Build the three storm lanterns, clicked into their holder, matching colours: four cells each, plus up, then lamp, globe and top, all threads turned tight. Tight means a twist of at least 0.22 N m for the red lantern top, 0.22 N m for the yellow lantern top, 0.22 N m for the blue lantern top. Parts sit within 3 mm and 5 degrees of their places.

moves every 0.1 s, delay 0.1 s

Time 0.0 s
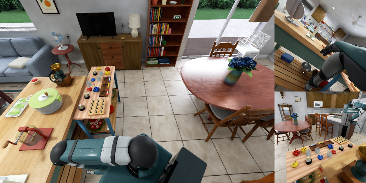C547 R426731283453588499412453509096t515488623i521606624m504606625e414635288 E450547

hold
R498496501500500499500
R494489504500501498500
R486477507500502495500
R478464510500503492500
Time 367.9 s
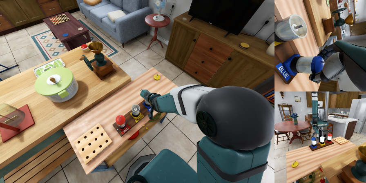C556 R512666349533584543423498563055t515512625i524582626m506581625e530544269 E550557

R500498502491510508500t502526495i499488498m500487497
R502497505483523519500t503540488i498481496m500480494
R503497506479534526500t503531492i499486498m500485496
R503497505481540530500t503525495m500486497
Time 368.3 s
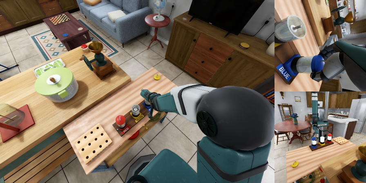C556 R512667349529590531431497573048t514516624i524579625m506579625e531544268 E550557

R504498503486543531500t503517497i499491499m500490498
R505499501492543532500t503508500i499495500m500494500
R505500499498543533500t503501500i499499500m500499500
R505501497504542535500t502500500m500500501
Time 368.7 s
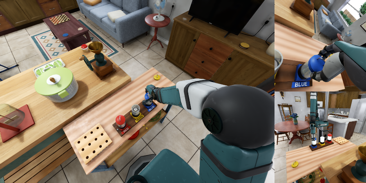C556 R512666350493600502489497599048t514516624i524579625m506578625e534544269 E550557

R506503496508537535500i500499500
R505503497509527529500t500501500i500499500
R503502498508517520500t499500500i500501500m500500499
R502501499505508510500t500498500i500503500m500502499
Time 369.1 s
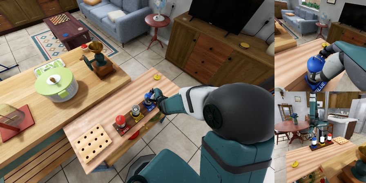C556 R513667349452584525542498591051t514513624i524580626m506578626e535545271 E550557

Rt500496500i500505500m500505500
Rt501494500i500505500m500506500
R500500500500500500500t501496500i500503500m500505500
Rt501499500i500501500m500502500
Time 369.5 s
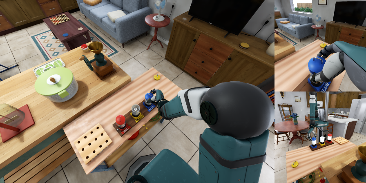C556 R513667349447578532549498587059t514509624i524584626m506583625e535547273 E550557

R500500500499499499500t501501500
R499499501496495493500
R498498502493488486500
R496497503491478475500
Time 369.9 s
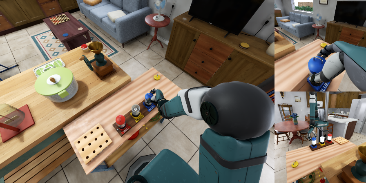C556 R513667349449581528546498589062t515508624i524585626m506585625e535546272 E550557

R495497503491467467500
R495497502495460465500
R495498501500458466500
R494499499506457468500
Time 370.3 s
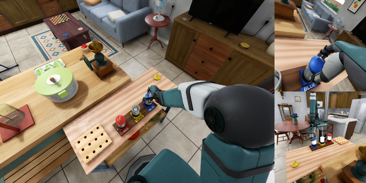C556 R512666349484599503501497600062t515508624i524585626m506585625e534544269 E550557

R494501497511457469500
R496502495517459470500
R496503494521462471500t500505500i500495500m500495500
R498502495519472478500
